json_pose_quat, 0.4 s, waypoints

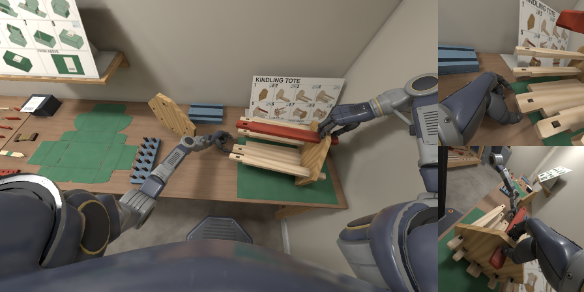R 444 -364 1128, 0 12 -99, 4 99 12, 11, tips 20 35 123, 26 63 126, 7 60 125, -10 42 56, -22 42 51. L 513 -26 900, -14 -79 -60, -98 18 0, 40, tips 15 -9 125, 15 -84 125, 6 -44 74, -10 -40 66, -21 -39 60. Base. Head 4 60. Camera 97 5 1604, 50 3 -87, 6 -100 0
{"right": {"position": [0.444, -0.364, 1.128], "rotation": [0.002, -0.018, -0.998, -0.059], "gripper": 0.011, "thumb": [0.020, 0.035, 0.123], "index": [0.026, 0.063, 0.126], "middle": [0.007, 0.060, 0.125], "ring": [-0.010, 0.042, 0.056], "little": [-0.022, 0.042, 0.051]}, "left": {"position": [0.513, -0.026, 0.900], "rotation": [0.344, 0.573, -0.686, 0.288], "gripper": 0.040, "thumb": [0.015, -0.009, 0.125], "index": [0.015, -0.084, 0.125], "middle": [0.006, -0.044, 0.074], "ring": [-0.010, -0.040, 0.066], "little": [-0.021, -0.039, 0.060]}, "base": [0.000, 0.000, 0.000], "head": [0.061, 1.048]}

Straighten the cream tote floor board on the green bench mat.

{"right": {"position": [0.446, -0.366, 1.121], "rotation": [0.003, -0.018, -0.999, -0.050], "gripper": 0.000, "thumb": [0.019, 0.063, 0.111], "index": [0.021, 0.043, 0.118], "middle": [0.005, 0.045, 0.117], "ring": [-0.010, 0.043, 0.056], "little": [-0.021, 0.041, 0.052]}, "left": {"position": [0.508, -0.040, 0.895], "rotation": [0.343, 0.573, -0.686, 0.288], "index": [0.015, -0.085, 0.125]}, "head": [0.058, 1.047]}
